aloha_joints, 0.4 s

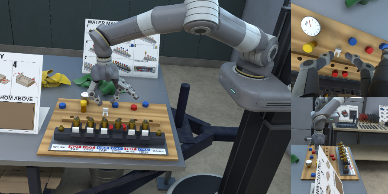R joints -31 64 -60 90 35 77 105, 641 -73 73, -8 -1 -100, -98 -18 8, 32, tips 0 -29 176, 30 124 157, 0 27 178, -30 124 157. Torso joints 837. Camera 699 988 707, -18 -85 -49, -98 15 10
[-0.548, 1.124, -1.040, 1.575, 0.614, 1.348, 1.832, 0.21, 0.000, -0.029, 0.176, 0.030, 0.124, 0.157, 0.000, 0.027, 0.178, -0.030, 0.124, 0.157, 0.837]

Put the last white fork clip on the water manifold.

[-0.545, 1.131, -1.030, 1.574, 0.621, 1.334, 1.818, 0.21, 0.000, -0.029, 0.176, 0.030, 0.124, 0.158, 0.000, 0.027, 0.178, -0.030, 0.125, 0.157, 0.837]
